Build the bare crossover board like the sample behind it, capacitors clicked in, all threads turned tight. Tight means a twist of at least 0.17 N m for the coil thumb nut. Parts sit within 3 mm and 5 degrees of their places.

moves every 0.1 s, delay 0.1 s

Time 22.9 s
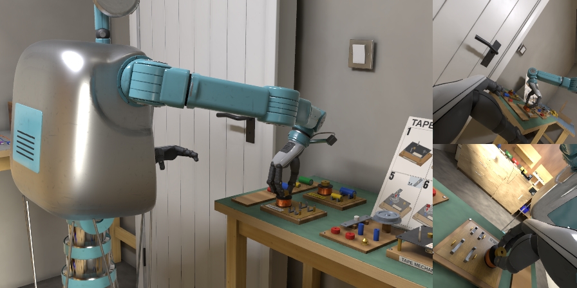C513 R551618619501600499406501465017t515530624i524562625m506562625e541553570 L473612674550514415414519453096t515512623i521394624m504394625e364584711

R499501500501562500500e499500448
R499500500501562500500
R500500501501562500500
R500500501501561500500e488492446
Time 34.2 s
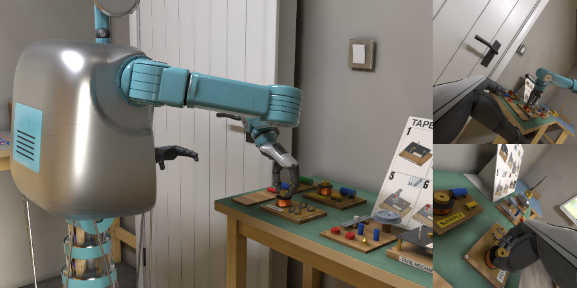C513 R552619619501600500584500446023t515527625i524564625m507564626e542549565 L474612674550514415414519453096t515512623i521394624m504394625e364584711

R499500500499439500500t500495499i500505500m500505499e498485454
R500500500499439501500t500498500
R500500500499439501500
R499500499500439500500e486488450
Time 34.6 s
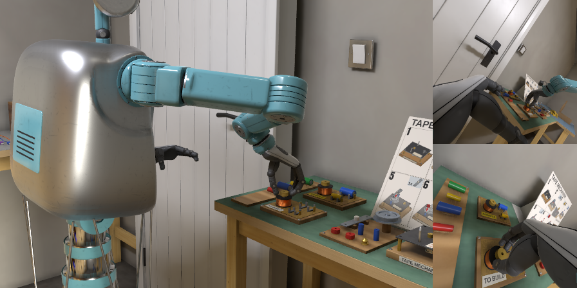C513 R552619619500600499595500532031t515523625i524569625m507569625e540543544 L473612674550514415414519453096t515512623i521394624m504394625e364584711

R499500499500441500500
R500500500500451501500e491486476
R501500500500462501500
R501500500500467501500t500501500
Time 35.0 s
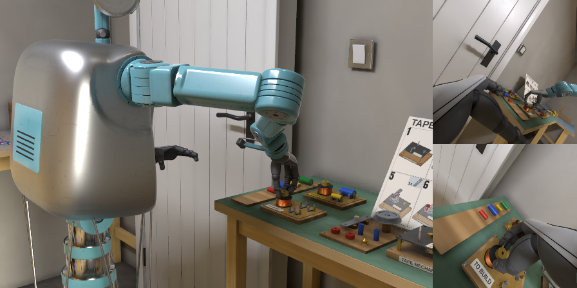C513 R551619619501600499554501584031t515524625i524569625m507569625e536538533 L473612674550514415414519453096t515512623i521394624m504394625e364584711

R500500500500469501500e502483505
R501499500501473500500
R502499500500476499500e503494508
R501500500500477500500e501508501
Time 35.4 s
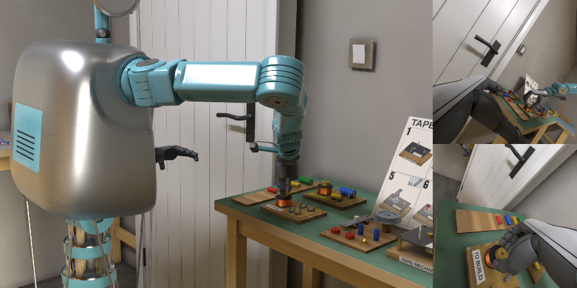C513 R551619619501600499515500599030t515524625i524569625m507569625e537533536 L473612674550514415414519453096t515512623i521394624m504394625e364584711

R500501501500477501500
R499500500500476500500e501519502
R499500500499467500500e502523506
R500500499500457500500
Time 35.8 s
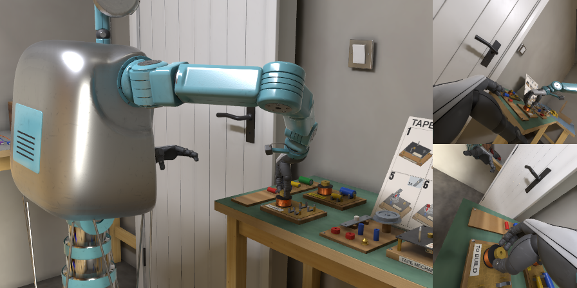C513 R551619619501600499480501598030t515524625i524569625m507569625e537540537 L473612674550514415414519453096t515512623i521394624m504394625e364584711

R499501500500450501500
R499500501500444500500
R499500500500440500500e510506553
R500500500500439500500
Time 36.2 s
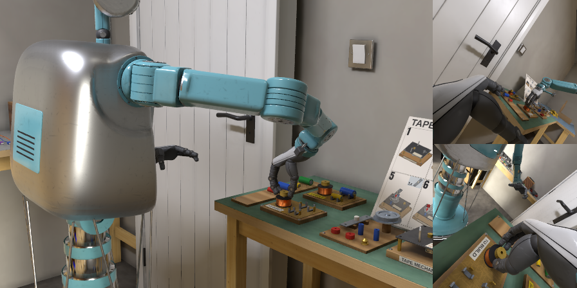C513 R551619619501600500418500558030t515524625i524569625m507569625e541546553 L474612674550514415414519453096t515512623i521394624m504394625e364584711

R501500500499439500500
R500501499498438499500e499500552
R501500499499438499500
R502499499499439499500e496493536
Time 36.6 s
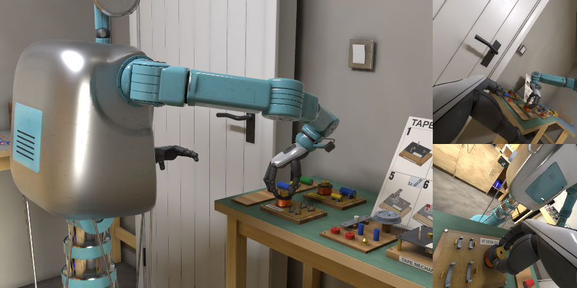C513 R551619619500600501404500473030t515524625i524569625m507569625e541547574 L474612674550514415414519453096t515512623i521394624m504394625e364584711

R502499499499450499500
R501499500499473498500
R501500500
hold
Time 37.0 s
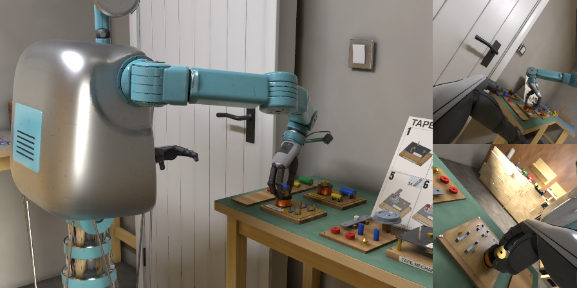C513 R551618619500600500434500425030t515524625i524569625m507569625e541545580 L473612674550514415414519453096t515512623i521394624m504394625e364584711

hold
Rt500504500i500498500m500498500
Rt500506500i500495500m500496500
Rt500506500i500495500
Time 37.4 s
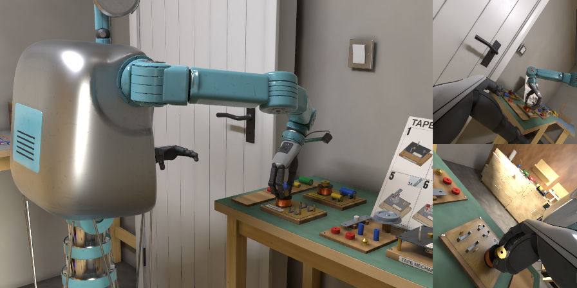C513 R551619619501600500434500425023t515528625i524566625m507566625e541545580 L473612674550514415414519453096t515512623i521394624m504394625e364584711

Rt500506500i500495500m500496501
Rt500500499i500495500m500496500
Ri500499500m500495500
Rt501505498i499498499m500499499
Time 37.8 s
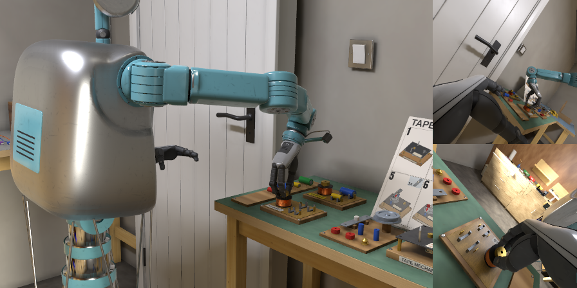C513 R551619619501600500434500425020t515528624i524563626m507563626e541545580 L473612674550514415414519453096t515512623i521394624m504394625e364584711

Rt501513497i499496498m499497498
Rt501517496i499494498m499496498
Rm500495498
Ri499493498
R499500499500508500500t501515496i499492498m500494498
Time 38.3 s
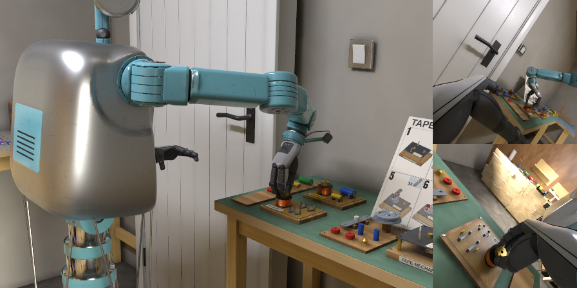C513 R551619619501600500433500425017t515531624i524563625m506563625e541545581 L474612674550514415414519453096t515512623i521394624m504394625e364584711

R499500499500519500500t502517495i499491498m500493498
R499500499500536500500t502519494m499493497e503502486
R499500500500551500500
R499500500501559500500
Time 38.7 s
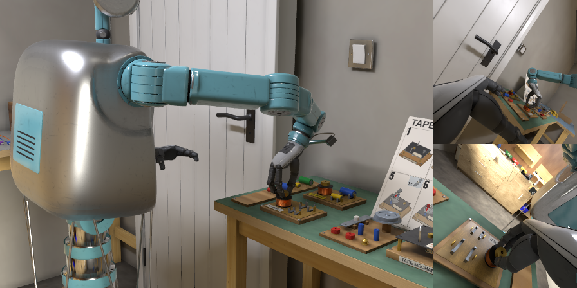C513 R551619619501600499406501465016t514530624i525561625m506562625e542546574 L474612674550514415414519453096t515512623i521394624m504394625e364584711

R499500500501560500500t504519494e502500453
R499500500501560500500
R499500501501560500500
R500500501501561500500e492493445
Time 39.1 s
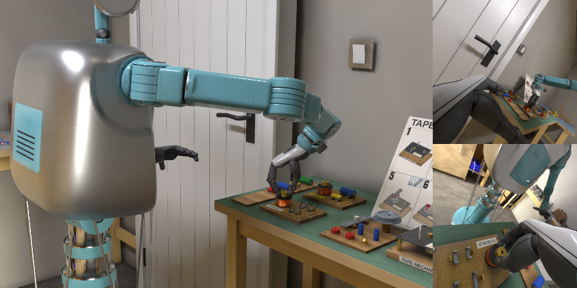C513 R551619619502600499412502548016t514530624i525561625m506562624e541546554 L473612674550514415414519453096t515512623i521394624m504394625e364584711

R500500501501560500500
R500499501502552500500
R500499501502542500500e491488473
R500500501501537500500
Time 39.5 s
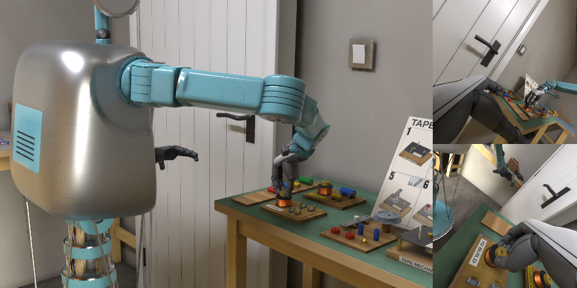C513 R551619619501600499470501595016t514531624i525562626m506562624e537541537 L473612674550514415414519453096t515512623i521394624m504394625e364584711

R500500501501534500500
R500500501501531500500
R500500501501529501500i498492497m500494498e496503492
R500500501501529500500
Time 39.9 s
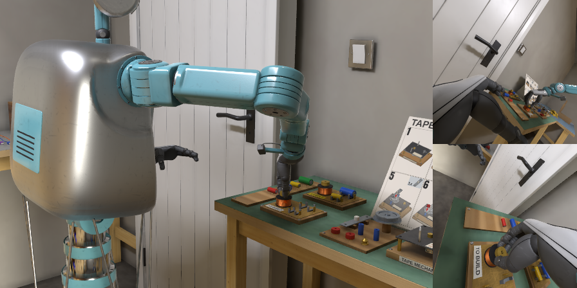C513 R551619619500600499515501599016t514531624i525561625m506562625e535539532 L474612674550514415414519453096t515512623i521394624m504394625e364584711

R500500501500531500500
R501500501500535500500
R501500501500538500500
R501500501500542499500
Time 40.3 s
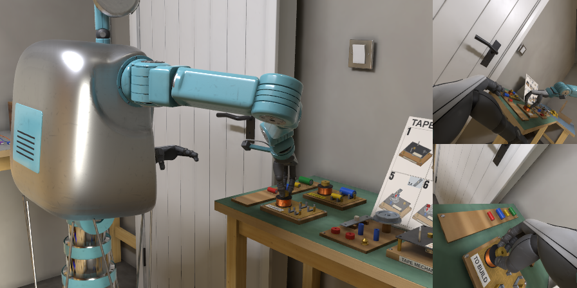C513 R551619619500600499566501576016t513531624i524561625m506562625e535543531 L473612674550514415414519453096t515512623i521394624m504394625e364584711

R502500501500550499500
R502500501500558499500e514514540
R502500500500561499500
R502500500500561499500t506519494e510516554
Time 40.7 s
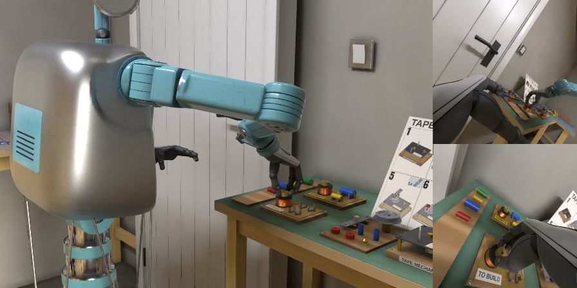C513 R551619619500600500599500515016t513531624i524561625m506562625e539549546 L473612674550514415414519453096t515512623i521394624m504394625e364584711

R502500500500561499500
R502500500499561500500e502516549
R501500499499561500500e500507546
R500500499499551500500e500496538
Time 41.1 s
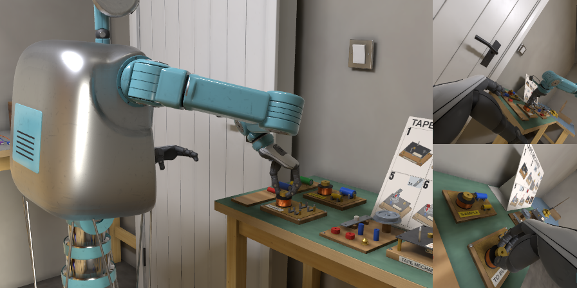C513 R551619619500600501575500434016t514531624i524561625m506562625e541554566 L473612674550514415414519453096t515512623i521394624m504394625e364584711

R500499499498529500500
hold
R501500499
hold
